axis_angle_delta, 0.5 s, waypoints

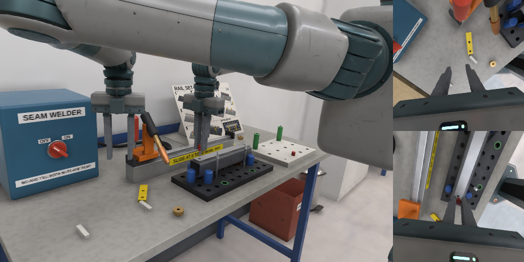R 494 88 136, 0 0 -100, -99 -17 0, 14. L 536 359 156, 0 0 -100, -62 -79 0, 42. Base. Camera -98 726 444, 67 -69 -28, -71 -71 6

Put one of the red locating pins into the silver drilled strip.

right position: 0.2 0.0 -0.9; gripper: 0.0
left position: 0.0 0.0 0.0
base: 0.0 0.0 0.0
